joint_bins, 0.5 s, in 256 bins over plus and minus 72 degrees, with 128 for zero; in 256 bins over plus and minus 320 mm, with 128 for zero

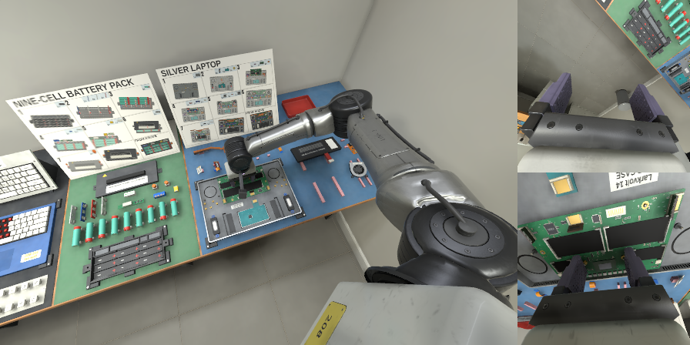R joints 63 49 -90 104 68 -75 -92, 468 -249 32, 0 0 -100, 50 86 0, 62. L joints 125 60 -112 93 107 -98 31, 511 403 417, 0 0 -100, 0 -100 0, 94. Torso joints 385. Base. Head -48 62. Camera 203 -48 696, 31 -35 -88, -74 -67 0

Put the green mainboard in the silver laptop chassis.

126 127 128 126 127 130 128 152 128 128 128 128 128 128 128 255 128 128 128 128 128 128
